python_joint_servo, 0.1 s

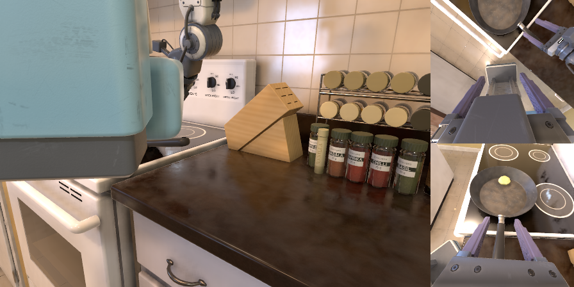R joints 20 43 126 107 42 15, 730 -183 1046, 53 49 -69, 68 -73 0, 56. L joints -35 16 99 0 65 35, 608 -47 1252, 0 0 -100, 0 -100 0, 80. Torso joints 879. Camera 32 -274 1176, 96 -9 -28, -10 -100 0
right.servo_j([0.349, 0.756, 2.194, 1.861, 0.732, 0.256])
right.gripper.move(0.056)
left.servo_j([-0.616, 0.272, 1.737, 0.000, 1.134, 0.616])
left.gripper.move(0.080)
torso.move(0.879)

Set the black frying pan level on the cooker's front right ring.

right.servo_j([0.395, 0.600, 2.240, 1.688, 0.720, 0.425])
